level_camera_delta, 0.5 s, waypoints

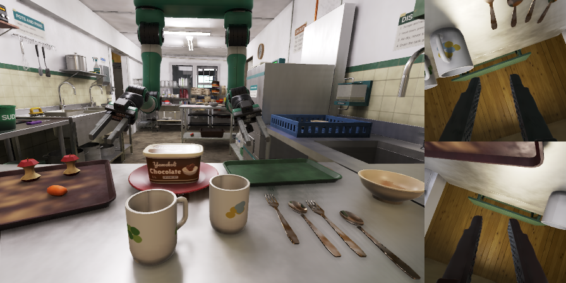R -276 111 511, -7 43 -90, 97 25 4, 33. L 118 112 521, 10 43 -90, 97 -24 -1, 37. Base. Camera 265, 0 23 97, 100 -2 0

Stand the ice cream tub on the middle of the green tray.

R504494520467473580467 L473494524468530422463 B500500500
